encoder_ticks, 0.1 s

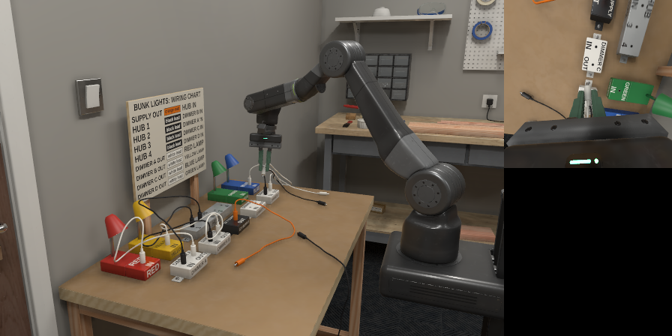R joints 20 49 58 8 75 53, 625 -238 143, 1 14 -99, 97 26 5, 12. Torso joints 425. Base. Camera 81 1183 567, 37 -89 -27, -92 -38 -1
2271,2604,2708,2141,2905,2653,12,425,0,0,2048

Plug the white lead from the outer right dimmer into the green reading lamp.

2216,2594,2736,2008,2801,2704,0,425,0,0,2048
